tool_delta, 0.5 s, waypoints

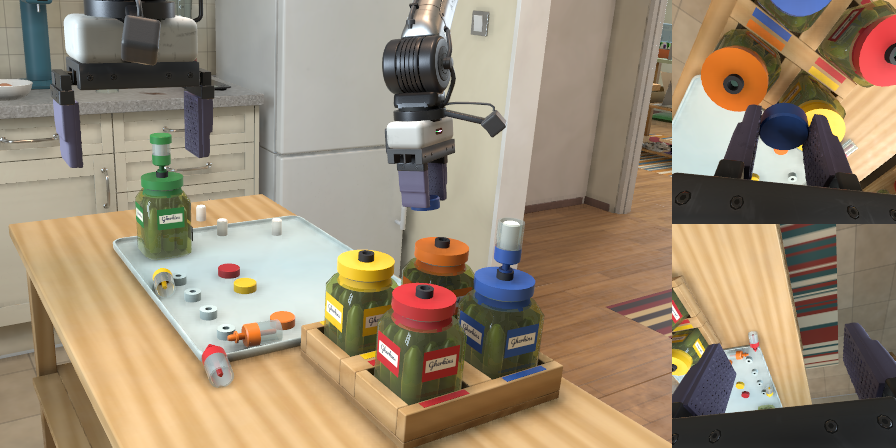R -162 139 607, 0 100 0, -87 0 -49, 94. L 132 276 964, 12 99 -9, -57 0 -82, 38. Base. Camera 1330, 1 32 95, 100 -4 0

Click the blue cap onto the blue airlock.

R500500500 L617497499502506493490 B500500500
